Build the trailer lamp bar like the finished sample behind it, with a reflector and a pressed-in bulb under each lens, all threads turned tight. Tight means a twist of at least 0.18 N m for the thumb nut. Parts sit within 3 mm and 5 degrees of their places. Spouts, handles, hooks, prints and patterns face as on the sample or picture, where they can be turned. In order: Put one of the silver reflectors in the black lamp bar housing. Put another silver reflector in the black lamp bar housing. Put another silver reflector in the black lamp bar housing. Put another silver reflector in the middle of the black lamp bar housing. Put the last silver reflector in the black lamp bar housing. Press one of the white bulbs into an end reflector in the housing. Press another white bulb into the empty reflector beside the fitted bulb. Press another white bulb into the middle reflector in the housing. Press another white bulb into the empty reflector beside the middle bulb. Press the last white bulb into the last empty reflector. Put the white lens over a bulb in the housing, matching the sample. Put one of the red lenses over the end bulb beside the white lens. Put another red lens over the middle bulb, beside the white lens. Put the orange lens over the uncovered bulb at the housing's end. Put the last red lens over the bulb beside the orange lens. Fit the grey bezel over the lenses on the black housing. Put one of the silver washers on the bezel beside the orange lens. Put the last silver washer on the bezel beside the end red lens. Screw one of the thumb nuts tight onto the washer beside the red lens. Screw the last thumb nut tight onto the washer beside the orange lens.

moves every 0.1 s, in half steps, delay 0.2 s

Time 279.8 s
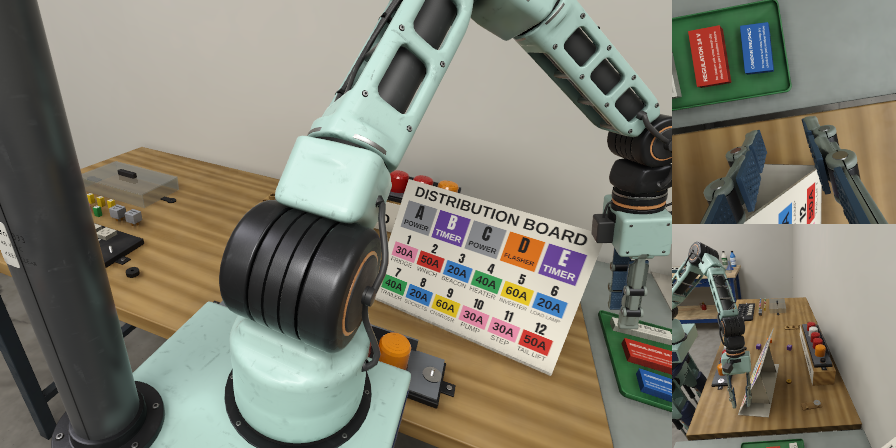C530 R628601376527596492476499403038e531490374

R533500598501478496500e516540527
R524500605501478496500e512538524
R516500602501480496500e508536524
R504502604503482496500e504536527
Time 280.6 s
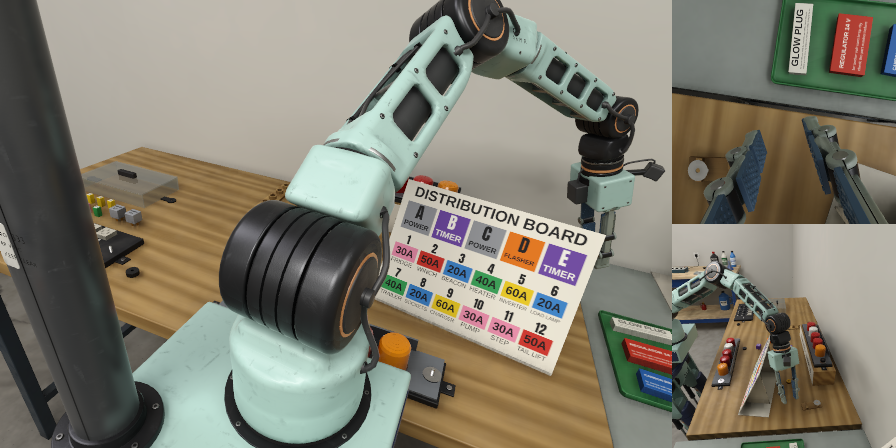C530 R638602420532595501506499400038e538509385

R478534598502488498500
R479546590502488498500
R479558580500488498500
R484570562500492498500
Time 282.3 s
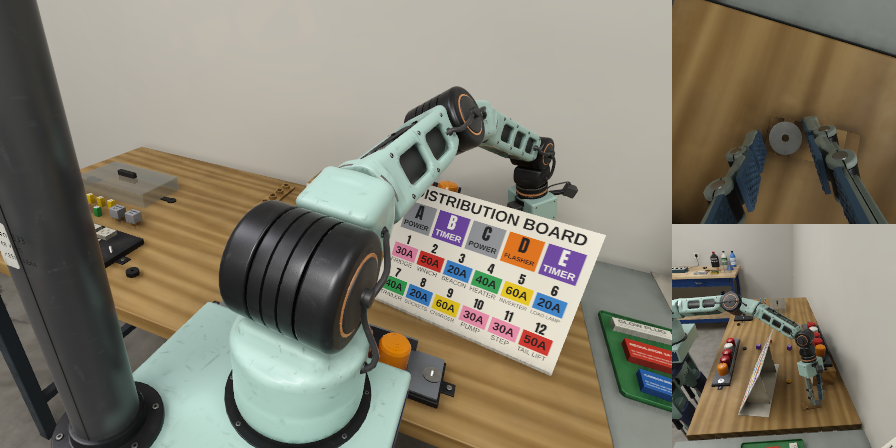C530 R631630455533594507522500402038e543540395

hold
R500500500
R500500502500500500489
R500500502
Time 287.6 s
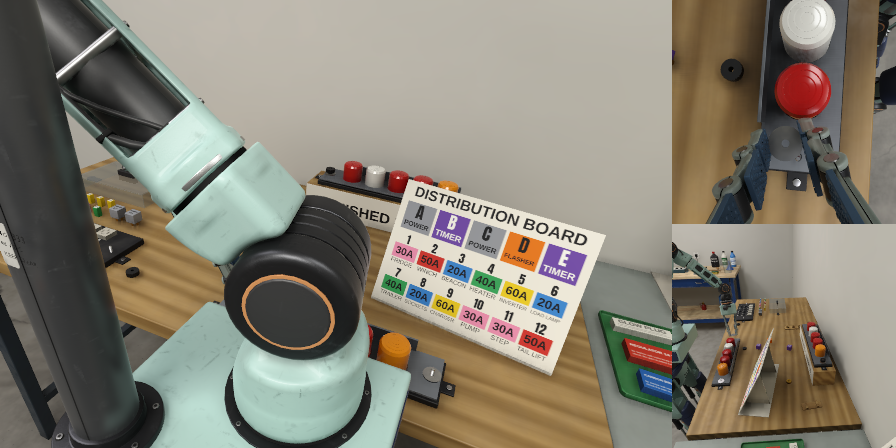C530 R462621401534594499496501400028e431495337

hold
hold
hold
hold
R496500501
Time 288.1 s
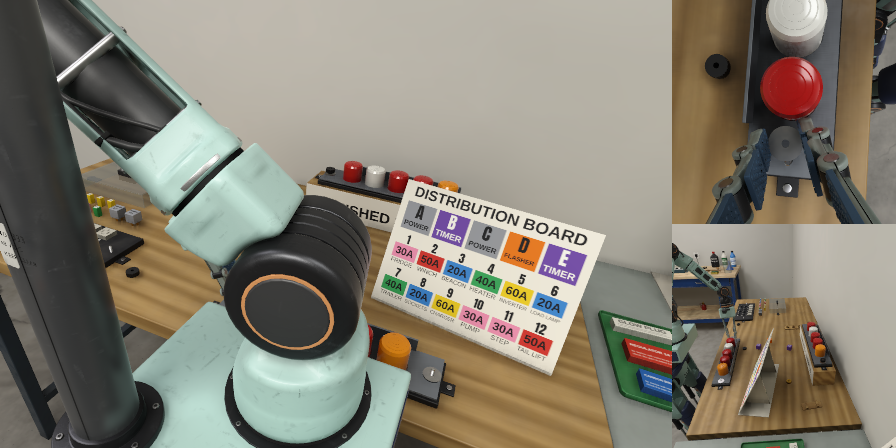C530 R461624399534594499496500400028e429497338

R489504502
R488508502
R492512501
R498516500e489516504
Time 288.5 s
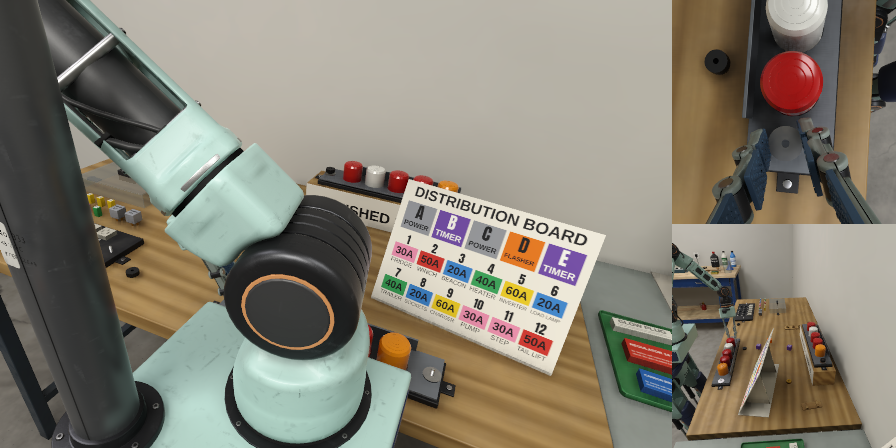C530 R460624400534594499496500400028e429497338

R500518500
R498516500
R500512500
R500508500
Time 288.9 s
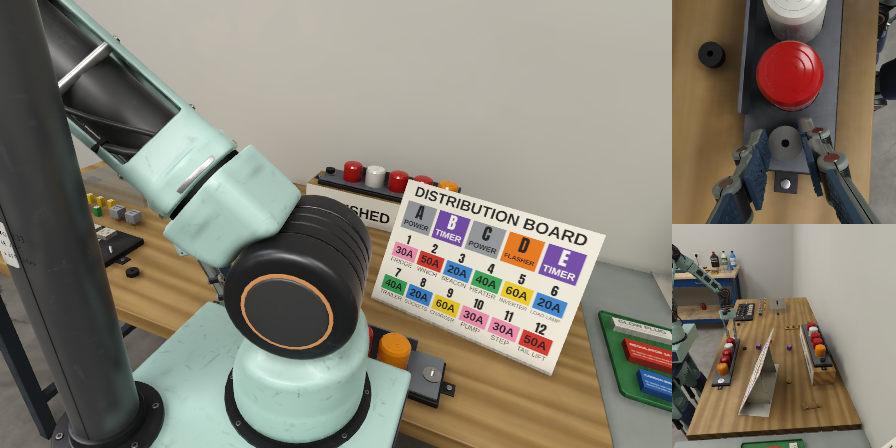C530 R459628400534594499496500400029e427500339

hold
R500500500
hold
hold
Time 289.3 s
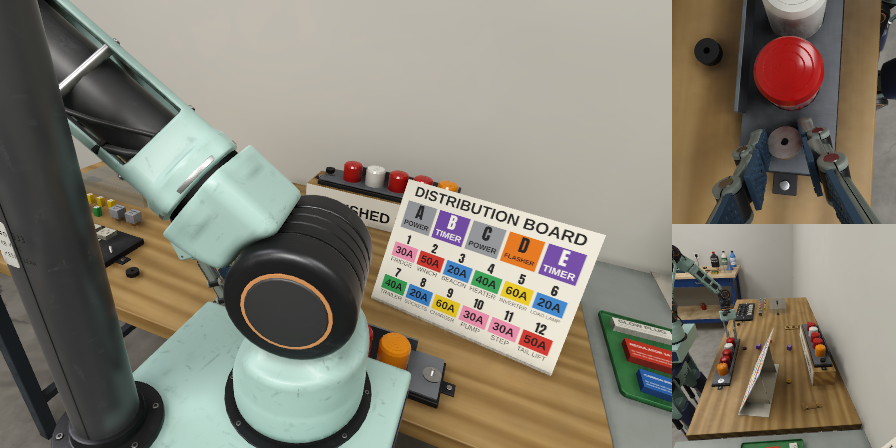C530 R459630400534594499496500400028e426501339

R500500500500500500510
hold
hold
hold
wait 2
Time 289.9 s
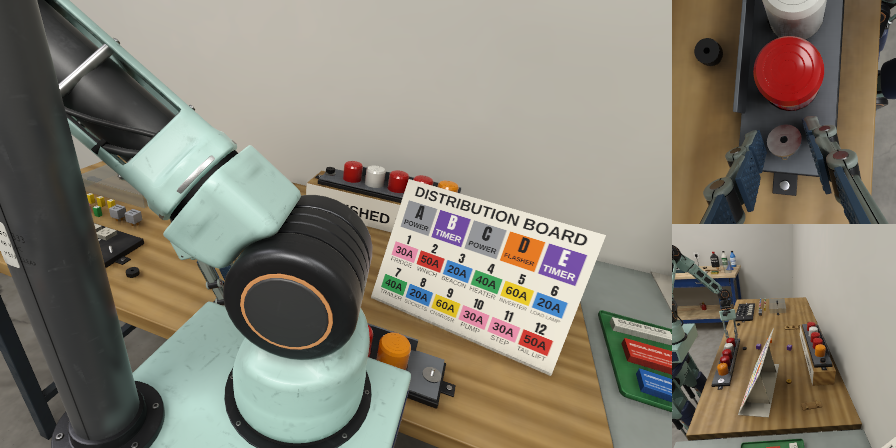C530 R459630400534594499496500400039e426501339

R502498500500502510504
R504496501501502520500
R506496499500500526500
R504496499501500529500
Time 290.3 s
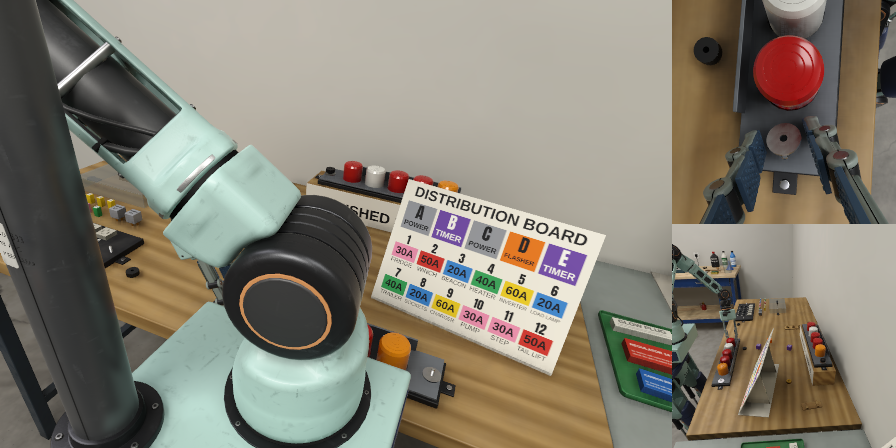C530 R459629400531595499495500400042e428499340

R504496501501502531500
R504498499501502531500
R506500499501500531500
R504500499501500531500
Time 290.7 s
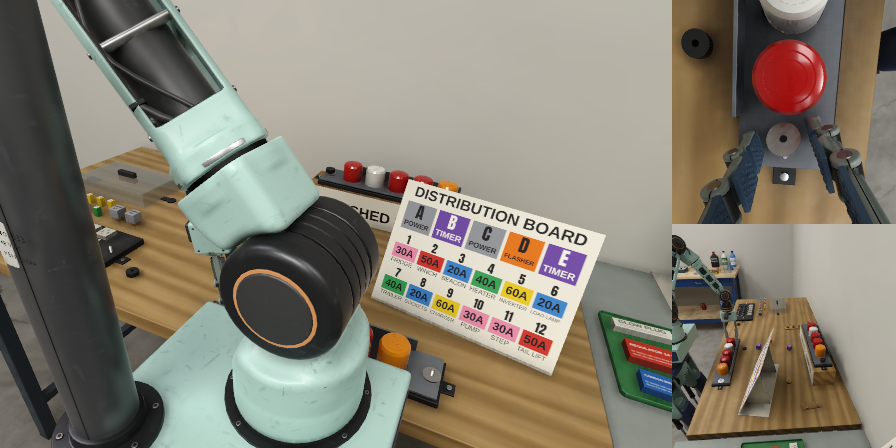C530 R461629400511599500495500400043e443488349

R504500501502502527500
R504500501500500522500
R502500500500500514500
hold
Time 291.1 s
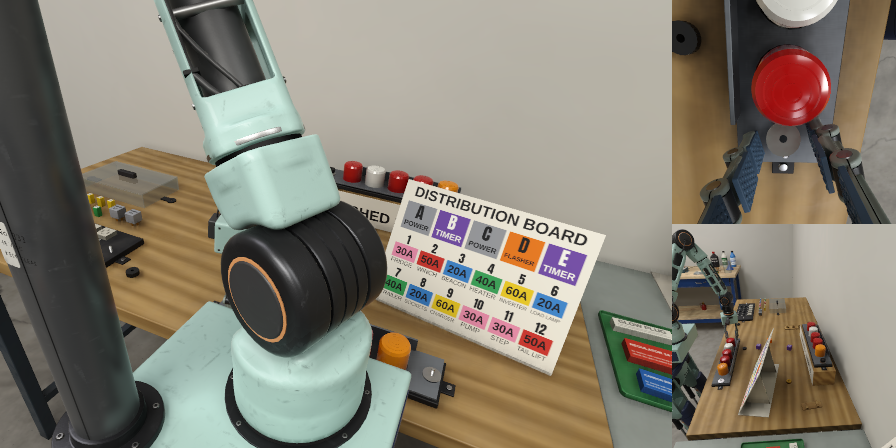C530 R462629400489599501494500400042e462481359

hold
R502504500
R506506501
R506504501500500500485
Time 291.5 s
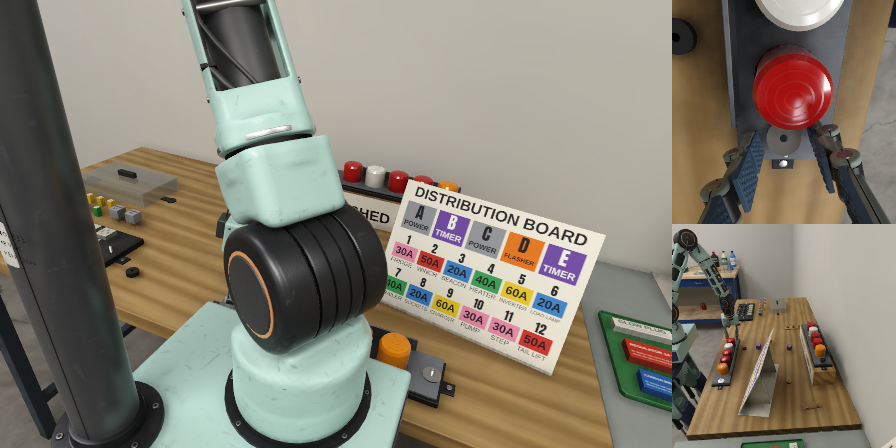C530 R462629400483598501494500400042e466480362

hold
hold
hold
R498500500500500500497
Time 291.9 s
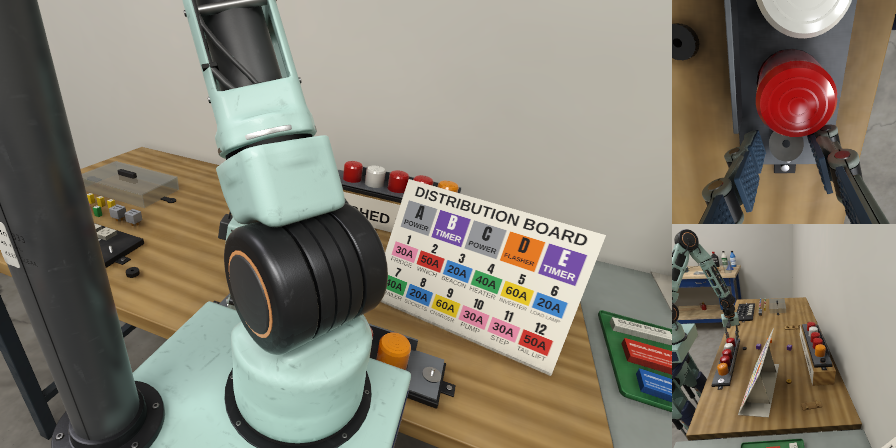C530 R463630400483598501494500400036e467481363

hold
hold
R500500500500500500496
R500500500500500500508
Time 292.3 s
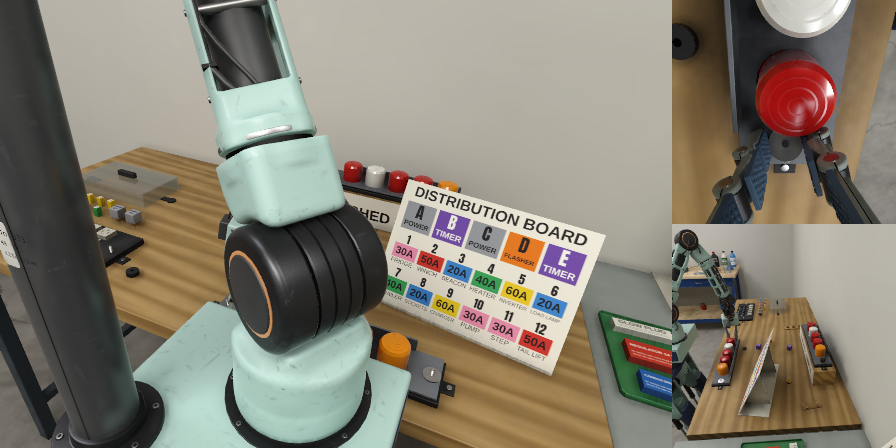C530 R463629400483598501494500400028e467481363

hold
hold
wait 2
R498494500499500492500
R498488500499500484500
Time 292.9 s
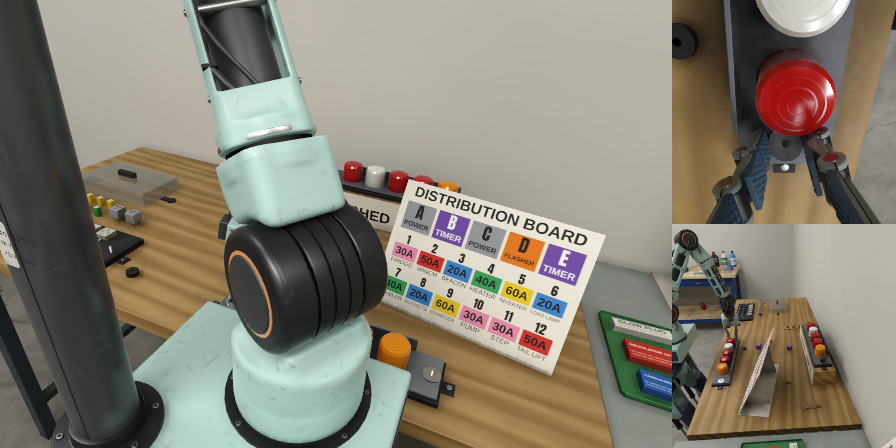C530 R463629400483598501494500400028e467481363

R496484499498500475500
R494486501497500467500
R493488503498500463500
R493490503500500464500
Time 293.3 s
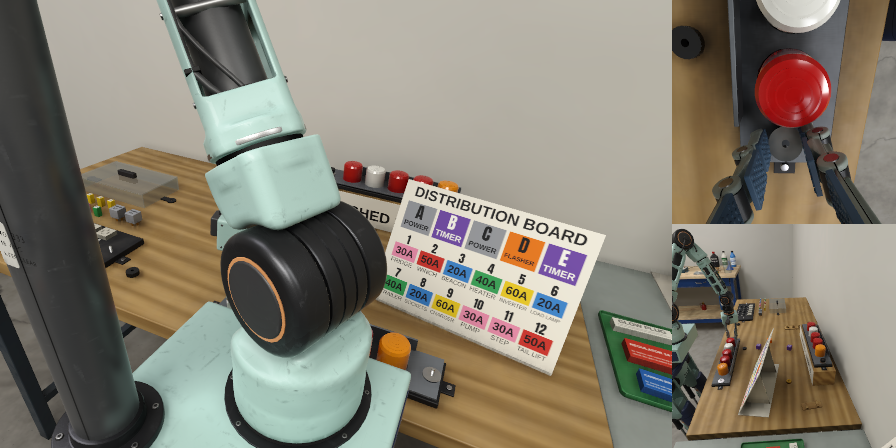C530 R462627400493600500493499400028e459481357

R493492503500500464500
R493494503498500465500
R493496503497500467500
R493498503501500472500
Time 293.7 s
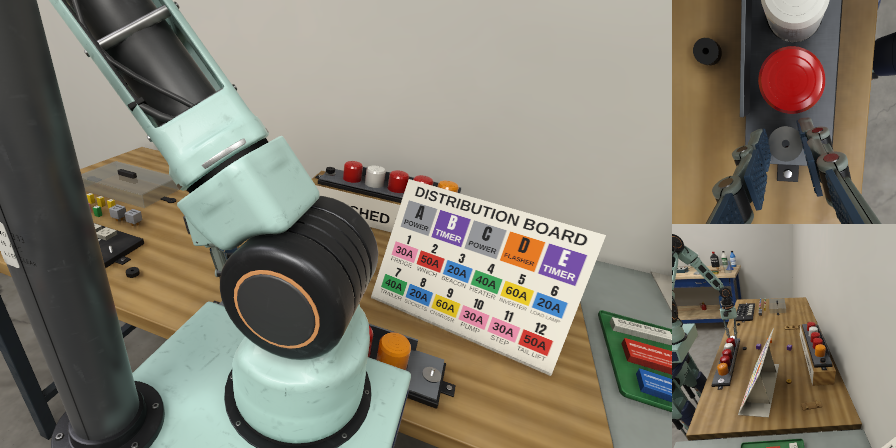C530 R461625400520598499494500400028e439489344

R496500499501500484500
hold
hold
R502500500
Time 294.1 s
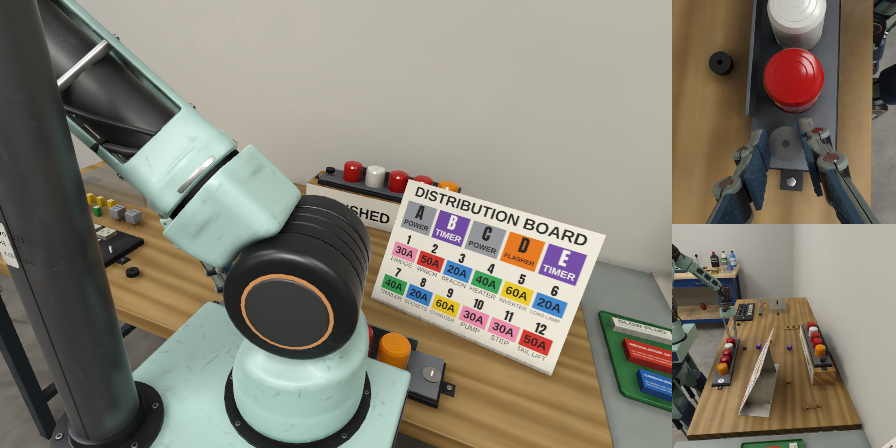C530 R459624401540592498493500400028e427500338

R500500500
R494502499
R486506500
R486510500
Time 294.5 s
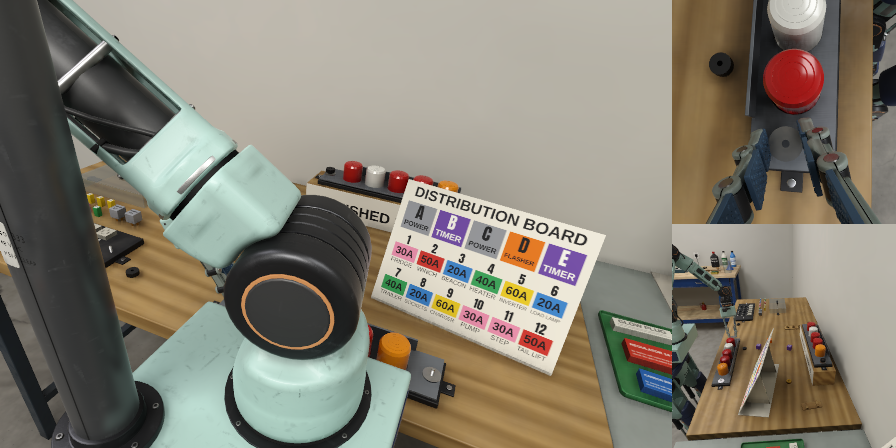C530 R459624401539592498493500400028e427500338

R492514499
R498516500
R500516502
R498516502
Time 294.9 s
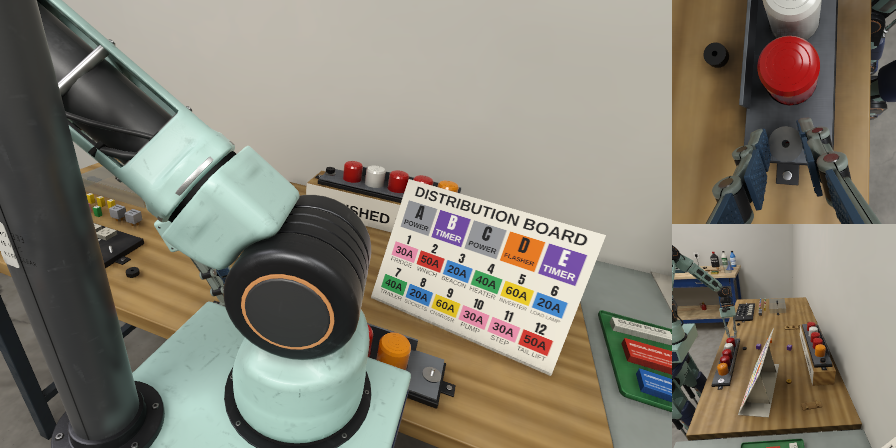C530 R457626400539592497494500400028e426502338

R500516500
hold
hold
hold
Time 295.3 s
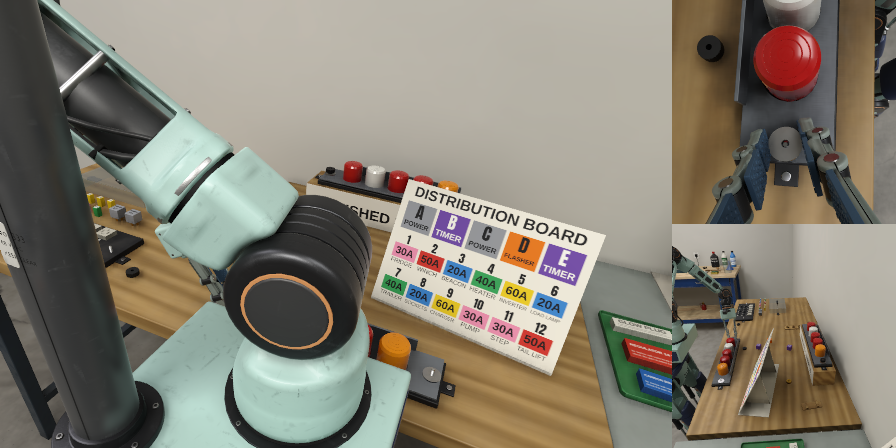C530 R457630401539592497493500400028e425504339

R502502500500500500510
hold
hold
hold
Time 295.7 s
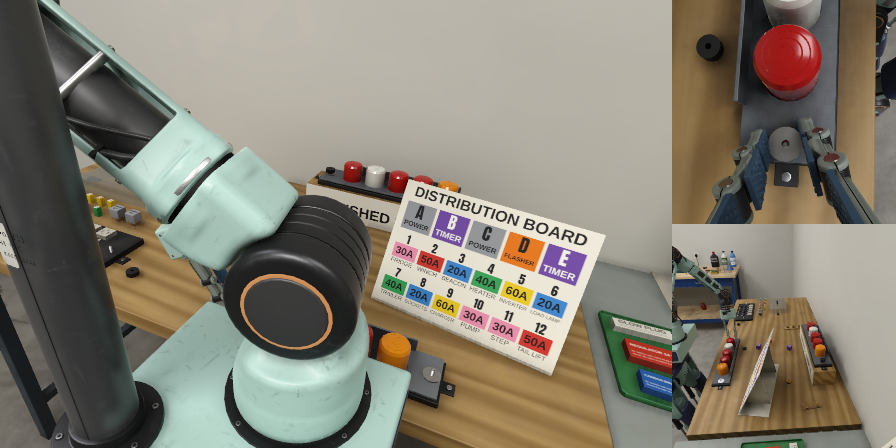C530 R457630401539592498494500400032e425504339

hold
hold
R500490500
R498478500500498500500
R483472507499488504500
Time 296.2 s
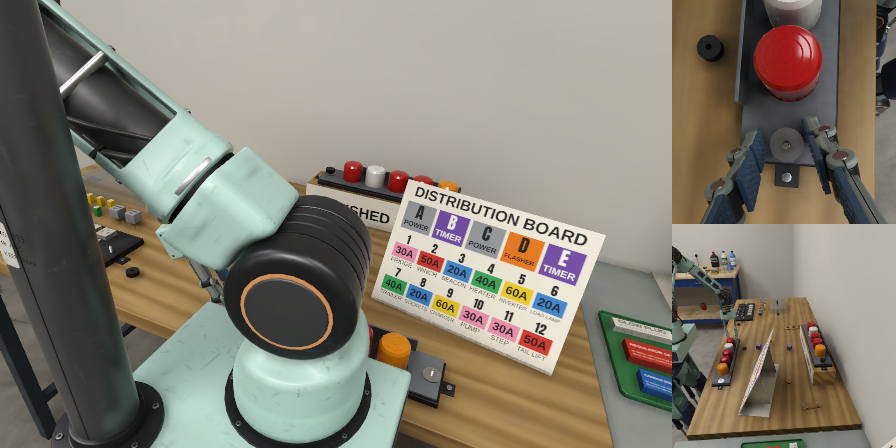C530 R457629401539592498493500400038e425504339

R461472516499474508500e515476484
R439480527498458512500e516476488
R422488534497446516500
R413494539495442517500
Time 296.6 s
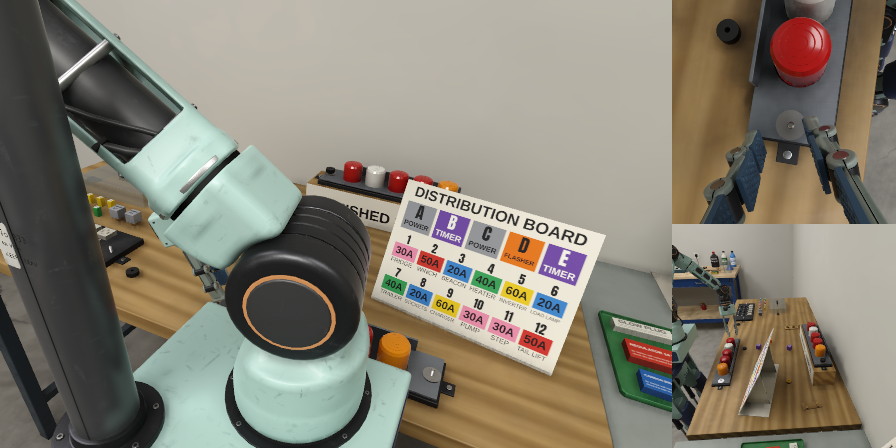C530 R451624403535594503508500400038e427499337

R410496540493440519500
R408498540491438519500
R409502538489438516500
R411508536488440514500
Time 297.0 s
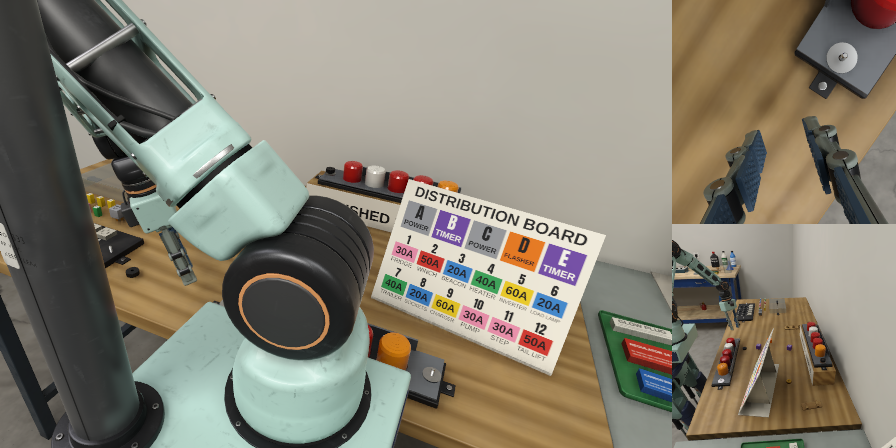C530 R431622411519598511551499414038e432494340

R411514536486440514500
R415518535486444514500
R424522530486450510500
R444520523489462506500
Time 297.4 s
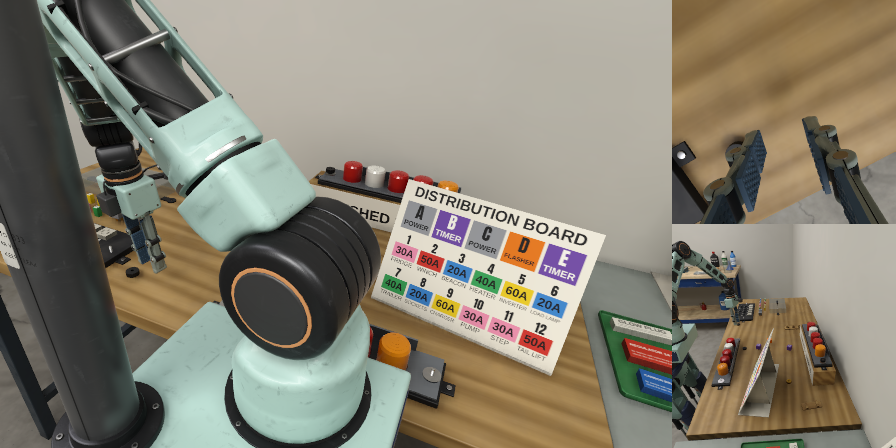C530 R412624420506600507584499446038e436496352

R463516514493474505500
R483510507497486506500
hold
hold
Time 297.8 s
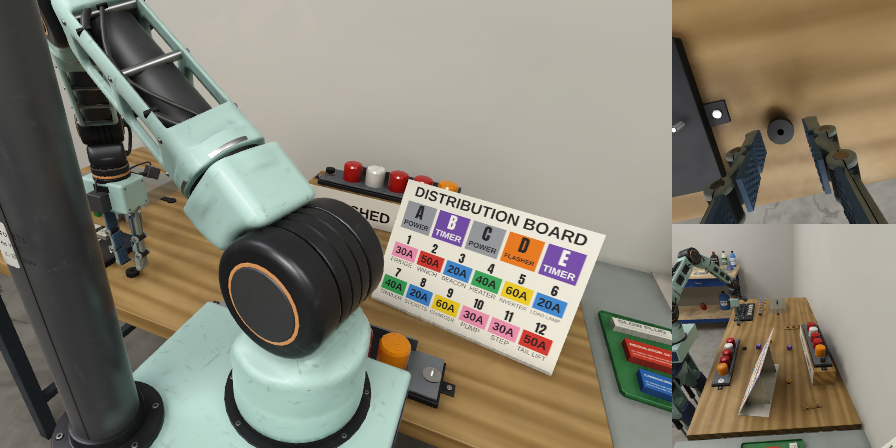C530 R401628424501600500595499470038e436504363

R500498500500502500500
hold
R500500500
R500504498
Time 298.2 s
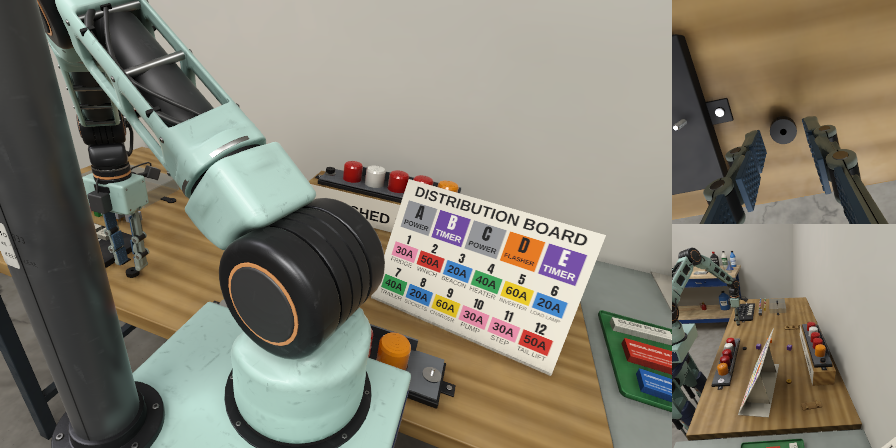C530 R401628424500600500595500470038e436505364

R498512498
R498522500
R498526500
R500524500e489516502
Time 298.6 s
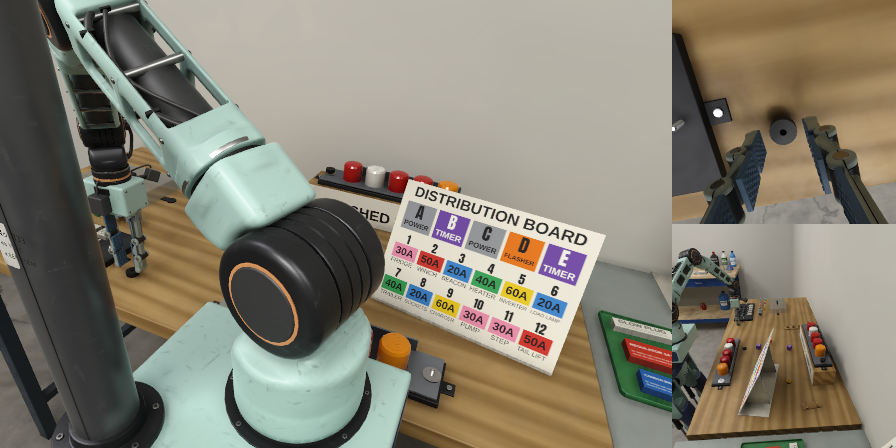C530 R400630424500600500595500470038e436505364

R500514500
hold
hold
R500500500500500500483
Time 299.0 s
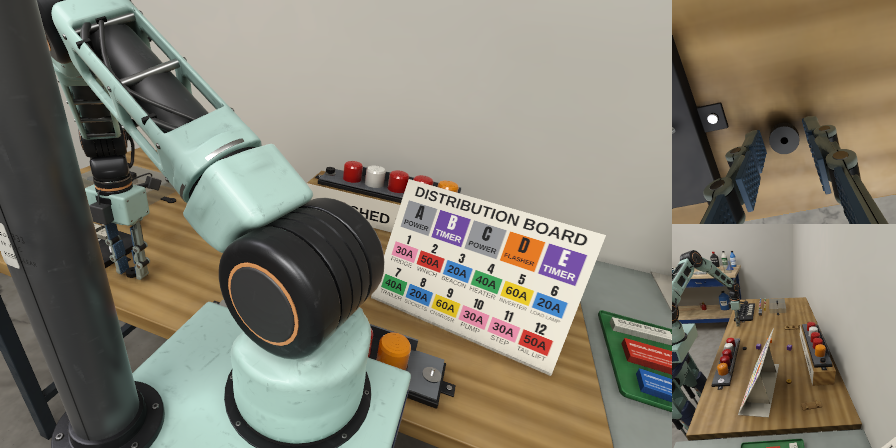C530 R400634424500600500595500470038e434508365

hold
hold
hold
R500500500500500500494
hold
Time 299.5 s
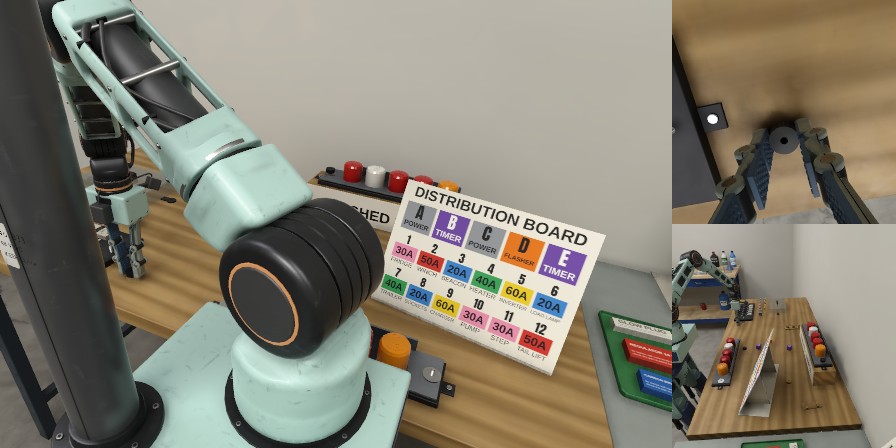C530 R400634424500600500595500470025e434508365

hold
R502488498
R507474497500496500500
R528462490500486500500
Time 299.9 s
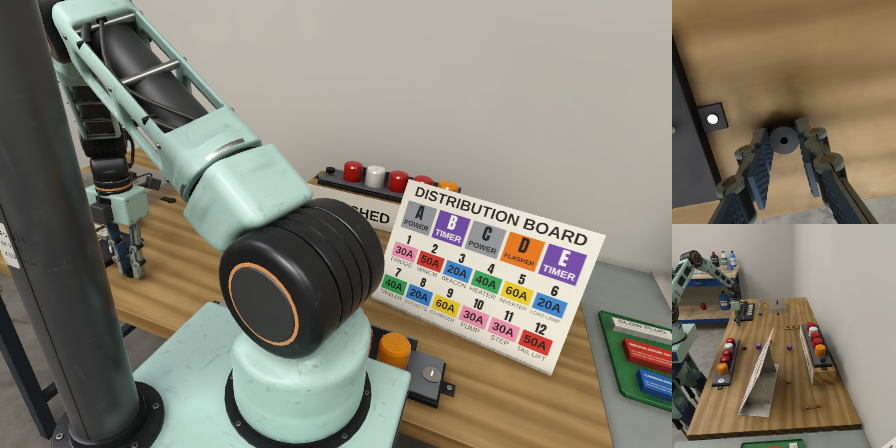C530 R400634424500600500595500470024e434508365

R552460480500474500500
R575468472498464500500
R595478465498456500500
R601488462498452500500
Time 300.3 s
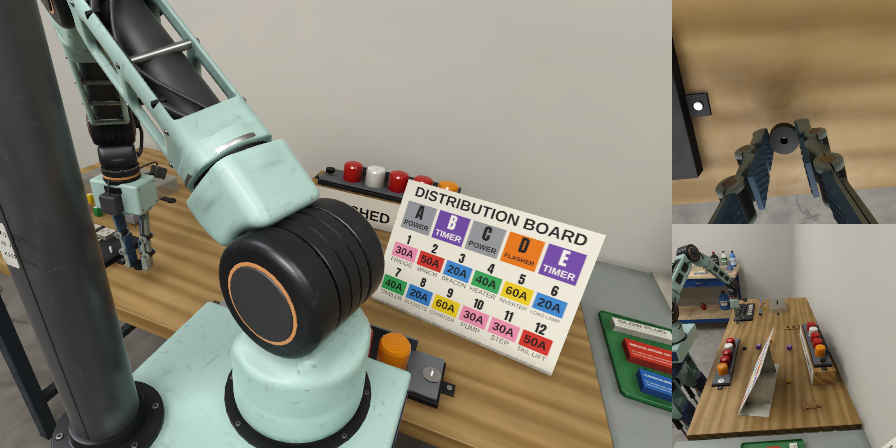C530 R408626421499600501599501484024e439500362

R601494462498452498500
R599500463498452498500
R601500464498450500500
R597500465498452500500
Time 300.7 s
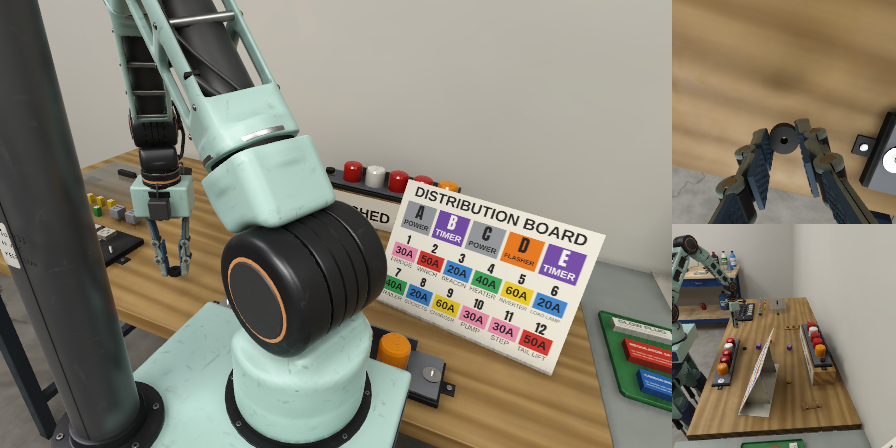C530 R431623413500600500598500520024e453487361

R586500467498458500500
R563500476500468498500
R541500484500480498500
R520500491498490498500
